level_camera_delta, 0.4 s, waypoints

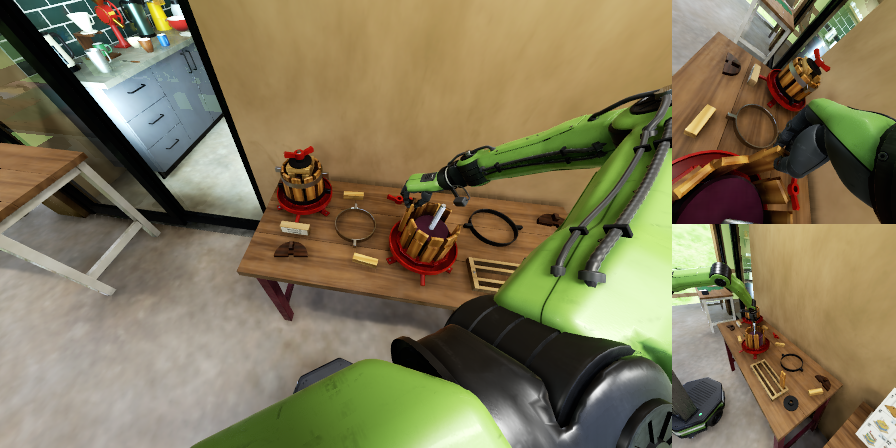R 246 537 492, 6 99 14, -88 -1 47, 6, tips 14 34 124, 24 54 126, 6 56 125, -10 43 56. Base. Head -23 53. Camera 769, 0 80 61, 100 0 0

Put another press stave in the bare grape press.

R502508495499499499494t502512496i498493498m499495498r500500500 E500500
